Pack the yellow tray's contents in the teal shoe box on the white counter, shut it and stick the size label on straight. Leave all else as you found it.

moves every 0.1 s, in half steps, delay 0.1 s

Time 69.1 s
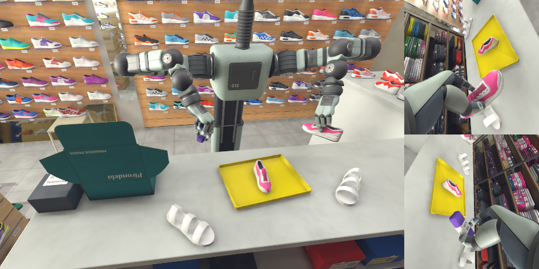C536 R495602383487597481583500444012t513521604i513554605m505538552r492536547e424557437 L606602396530595488566488574016t513482605i513445605m505462553r491464547e661549457

R500498504
hold
R502498506
hold
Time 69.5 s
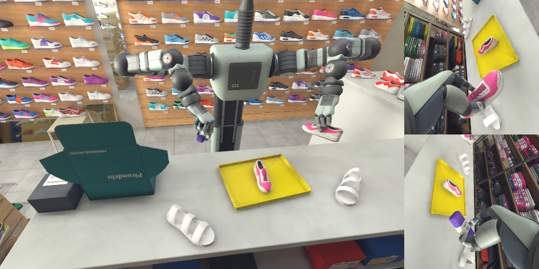C536 R495602384487597481583500444012t513521604i513554605m505538552r492536547e424556437 L606602396530595488566488574016t513482605i513445605m505462553r491464547e661549458

hold
hold
B500498500
B499494500
B498487500
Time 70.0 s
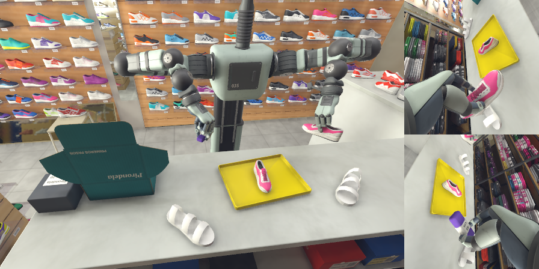C536 R494602384487597481583501444012t513521604i513554605m505538552r492536547e423556437 L605602396530595488566488574016t513482605i513445605m505462553r491464547e660549458

B498479500
B497471499
B496465499
B495460500
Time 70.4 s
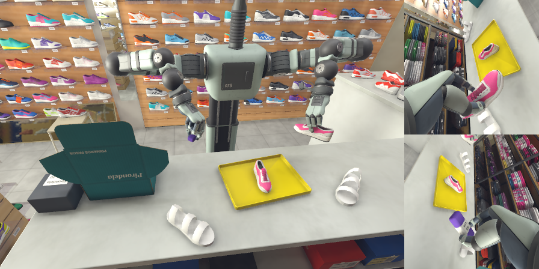C536 R480602384487597481583500444012t513521604i513554605m505538552r492536547e410557438 L591602396530595488566488574016t513482605i513445605m505462553r491464547e648548457

B495454500
B494449499
B494445499
B494442499
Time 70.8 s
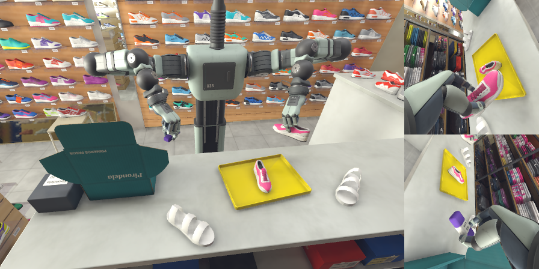C536 R460602384487597481583500444012t513521604i513554605m505538552r492536547e388556438 L571602396530595488566488574016t513482605i513445605m505462553r491464547e625549457

B493439499
B492436499
Lt501491498 B492434499
B493434499
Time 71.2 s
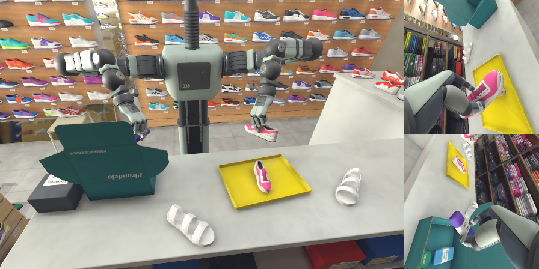C536 R427602385487597481583500444012t513521604i513554605m505538552r492536547e360556439 L538602396530595488567488574016t513482605i513445606m505462553r491464547e597549457

B493436499
B493436500
B493438500
B493441499
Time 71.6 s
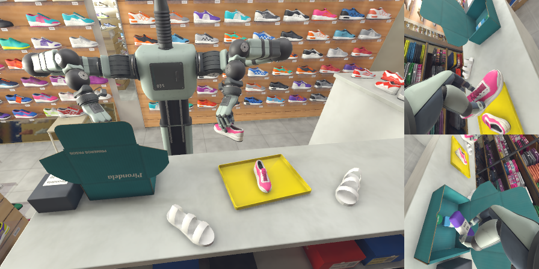C536 R402602385487597481583500444012t513521604i513554605m505538552r492536547e331556439 L513602396530595488567488574016t513482604i513445606m505462553r491464547e568549457

B493443499
B494447499
B495453499
B496458499
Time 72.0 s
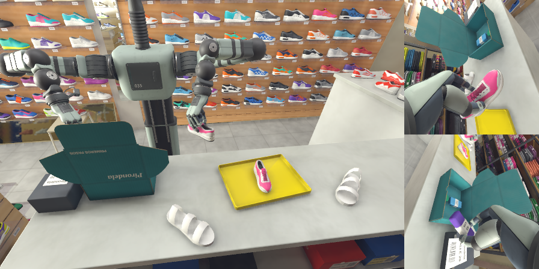C536 R375602386487597481582500443012t513521604i513554605m505538552r492536547e307556440 L486602397530595488567488573016t513482604i513445606m505462553r491464547e544549457

B496464500
B496470500
B497477500
B498483500
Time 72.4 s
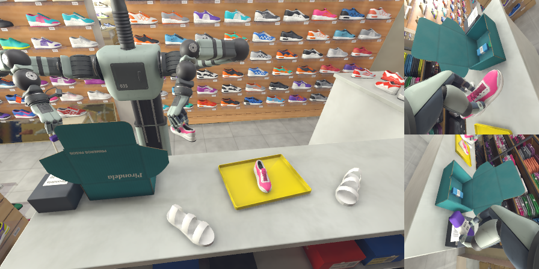C536 R362602386487597481582500443012t513521604i513554605m505538552r492536547e293556440 L474602397530595488567488573016t513482604i513445606m505462553r491464547e530549458

B499491500
hold
hold
hold
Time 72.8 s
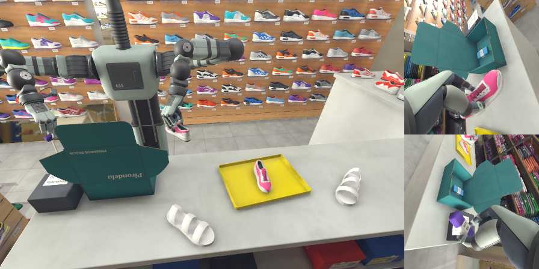C536 R362602386487597481582500443012t513521604i513554605m505538552r492536547e291556440 L473602397530595488567488573016t513482604i513445606m505462553r491464547e528549458

hold
hold
hold
hold
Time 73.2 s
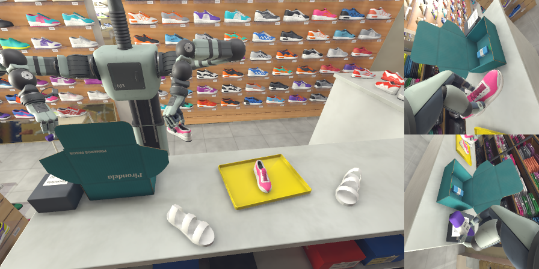C536 R362602386487597481582500443012t513521604i513554605m505538552r492536547e291556440 L473602397530595488567488573016t513482604i513445606m505462553r491464547e528549458

hold
hold
L482504491500508500500
L461510478500520500500
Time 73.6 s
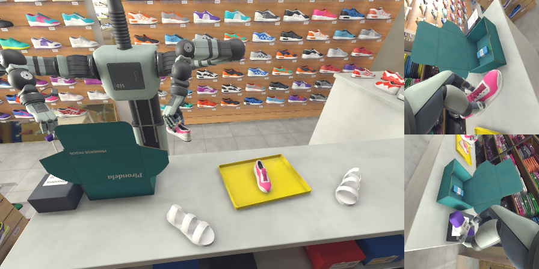C536 R362602386487597481582500443012t513521604i513554605m505538552r492536547e291556440 L470603395529595487570488570016t513482604i513445606m505462553r491464547e527548456

L440518461500530500500
L424522450500538500500
L419524446498540500500i501510497
L418524448498540502500t502488498i502512496
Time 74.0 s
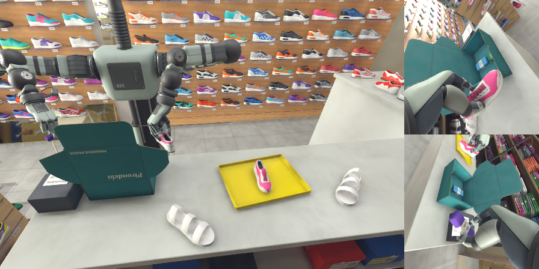C536 R361602386487597481582500443012t513521604i513554605m505538552r492536547e291556440 L454608383525595479587488548016t513482604i513445605m505462553r491464547e520547443

L418524448500542502500t501486497i502514495e449514431
L422522450498540502500t501484496i502515495e441516433
L436518461498532502500t501482495i503516494e449514447
L455512472498524500500t501480494i503518493
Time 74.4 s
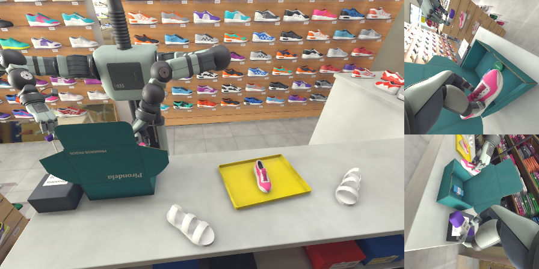C536 R361602386487597481582500443012t513521604i513554605m505538552r492536547e291556440 L439612373518595473596489525015t513481604i513446605m505462553r491464547e508550429

L479504487t501481495
L496500500
L502498504500500502500
L504498504
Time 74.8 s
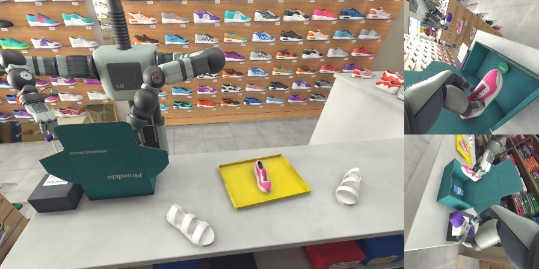C536 R361602386487597481582500443012t513521604i513554605m505538552r492536547e291556440 L436613371516595472598489519014t513481604i513446605m505462553r491464547e506550427

hold
hold
hold
L502500502
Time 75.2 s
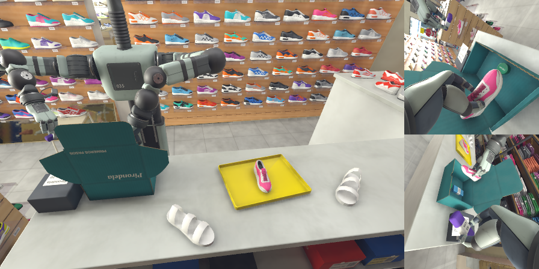C536 R361602386487597481582500443012t513521604i513554605m505538552r492536547e291556440 L436613371516595472598489519014t513481604i513446605m505462553r491464547e506550427

L504500502
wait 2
L502498502
hold
L500504504
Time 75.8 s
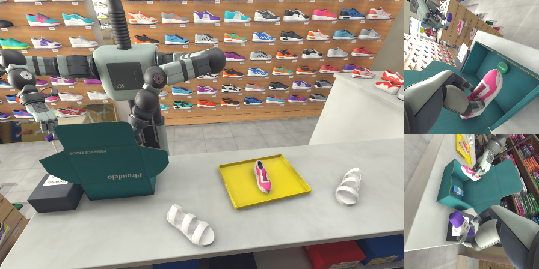C536 R361602386487597481582500443012t513521604i513554605m505538552r492536547e291556440 L437613371516595472598489519014t513481604i513446605m505462553r491464547e506550427

L500514506500498498500
L500534506
L500556504500498500500
L500568504
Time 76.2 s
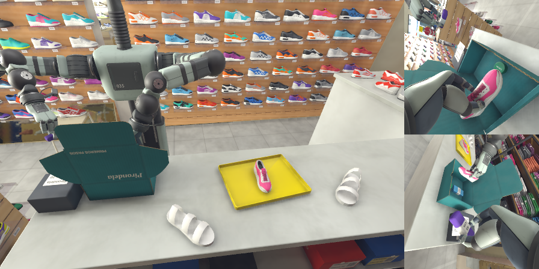C536 R361602386487597481582500443012t513521604i513554605m505538552r492536547e291556440 L437623372517595472597488521014t513481604i513446605m505462553r491464547e506554426

L502572504
L502566502e497542490
L500558502e498542492
L500542504
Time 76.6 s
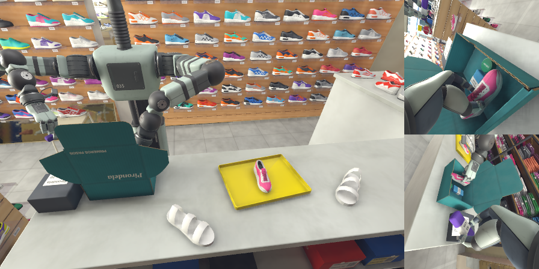C536 R361602386487597481582500443012t513521604i513554605m505538552r492536547e291556440 L437637372517595472597488521014t513481604i513447605m505462553r491464547e505562424

L500524504
L502512502
hold
hold
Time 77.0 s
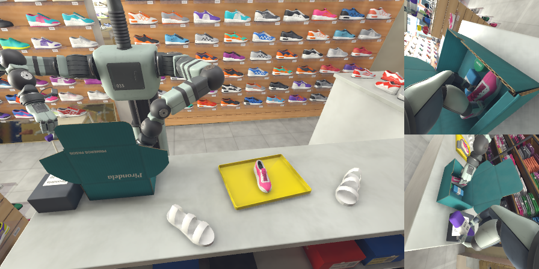C536 R361602386487597481582500443012t513521604i513554605m505538552r492536547e291556440 L437640372517594472597488521014t513481604i513447605m505462553r491464547e505564424

hold
Lt500490498i502509497
Lt500501500i500501500
Li500499500
hold
Lt500500499i500499500
Lt500501500
Lt500504500i500496500
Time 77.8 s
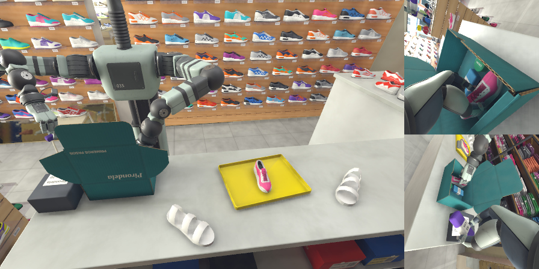C536 R361602386487597481582500443012t513521604i513554605m505538552r492536547e291556440 L437640372517595472597488521019t513484604i513443605m505462553r491464547e505564424

Lt500507500i500489500m500501504r500501504
Li500489500m500500505
Lt499502500i500494500m500500506r500501504
Lt499499500m500500505r500501504
